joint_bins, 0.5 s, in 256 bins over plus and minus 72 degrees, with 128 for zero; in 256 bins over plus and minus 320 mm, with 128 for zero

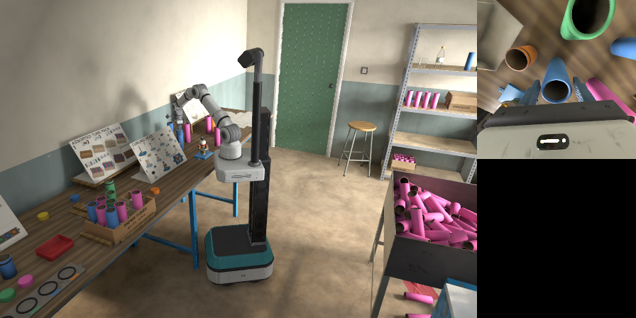R joints 58 52 72 0 56 -70, 414 -563 153, 0 0 -100, 21 -98 0, 66. Torso joints 590. Base. Camera 306 1861 1057, -14 -89 -43, -99 15 1

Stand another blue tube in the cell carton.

128 128 128 128 128 129 116 128 128 128 128
